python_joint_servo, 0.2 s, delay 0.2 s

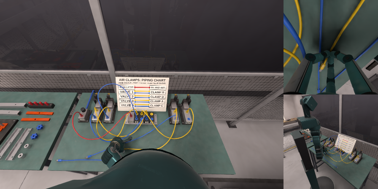R joints -62 -12 104 -35 -67 -121, 264 210 16, 4 1 -100, -98 -17 -4, 0, tips 0 -11 153, 5 3 153, -7 4 153. Torso joints 829. Base. Head 13 51. Camera 104 16 868, 61 14 -78, 22 -97 0
arm.servo_j([-1.080, -0.218, 1.812, -0.616, -1.162, -2.112])
arm.gripper.move(0.000)
arm.move_thumb(0.000, -0.011, 0.153)
arm.move_index(0.005, 0.003, 0.153)
arm.move_middle(-0.007, 0.004, 0.153)
torso.move(0.829)
base.move(0.000, 0.000, 0.000)
head.move(0.225, 0.889)

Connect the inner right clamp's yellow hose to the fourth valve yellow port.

arm.servo_j([-1.086, -0.224, 1.812, -0.617, -1.163, -2.104])
arm.move_thumb(0.000, 0.001, 0.148)
arm.move_index(-0.008, -0.005, 0.144)
arm.move_middle(0.007, -0.004, 0.144)
head.move(0.227, 0.889)
